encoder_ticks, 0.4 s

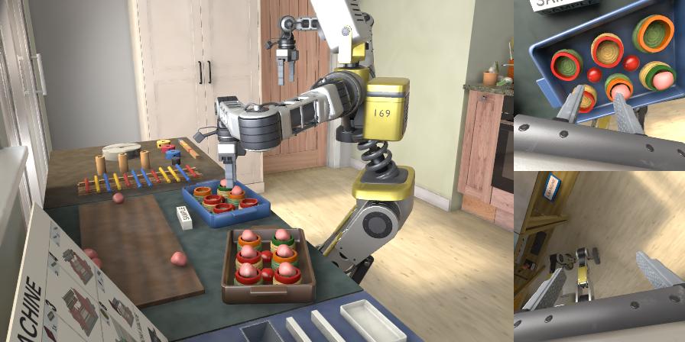R joints -10 128 28 110 -50 90 -147, 349 -308 310, 0 0 -100, 0 -100 0, 110. L joints 70 77 -74 132 -95 91 72, 313 285 93, -1 0 -100, 30 -95 0, 47. Torso joints 351. Base. Camera -219 1365 502, 37 -88 -30, -92 -38 -2
1936,3500,2369,3304,1477,3069,377,110,2845,2926,1211,3552,972,3083,2864,47,351,0,0,2048

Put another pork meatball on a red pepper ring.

1936,3500,2369,3304,1477,3069,377,110,2816,3097,1227,3454,1032,3047,2614,47,351,0,0,2048
